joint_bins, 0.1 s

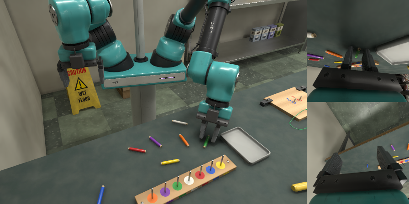R joints -12 22 112 -25 53 28, 553 -236 183, 0 0 -100, 0 100 0, 94. L joints -10 45 105 -34 15 1, 696 129 19, 32 -24 -92, 60 80 0, 27. Camera 1130 -121 485, -80 13 -58, 17 98 -1

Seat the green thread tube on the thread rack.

128 128 128 128 128 128 255 128 128 128 128 128 128 4
